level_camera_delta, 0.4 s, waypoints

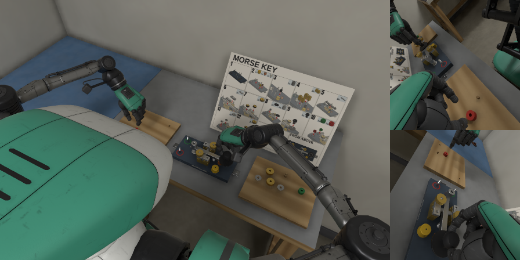R 113 763 537, 0 100 3, -70 -2 71, 11, tips 7 29 124, 22 65 126, 7 45 70, -10 42 62, -21 41 56. L -223 770 692, 0 100 0, -80 0 60, 17, tips 16 -25 125, 15 -69 125, 7 -44 74, -10 -40 66, -21 -39 59. Base. Camera 849, 0 77 64, 100 -1 0

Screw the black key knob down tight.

R500500500500500500502t510497500i492503500m500500500l499500500 L500500500500500500501t500499500i500501500m500500500r500500499l500500500 B500500500
